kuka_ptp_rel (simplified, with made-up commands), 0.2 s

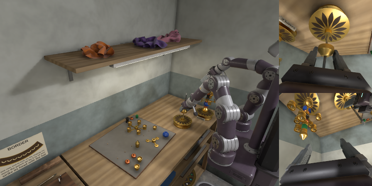R joints 15 -19 -6 120 1 47 -1, 372 -272 378, 59 -15 -79, 25 97 0, 94. L joints -38 14 19 108 -2 2 2, 448 -110 141, 48 -37 -79, 61 79 0, 51. Torso joints 594. Base. Camera -61 1011 843, 60 -67 -43, -74 -67 2

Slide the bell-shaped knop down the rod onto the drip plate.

R: PTP_REL {A1 0.02, A2 0.02, A3 -0.05, A4 -0.17, A5 0.01, A6 0.20, A7 -0.02}
L: PTP_REL {A1 -0.11, A2 6.01, A3 -3.58, A4 3.63, A5 5.87, A6 -6.07, A7 -5.77}
L: GRIP(41.1)
SET_torso({t1 -1.0})
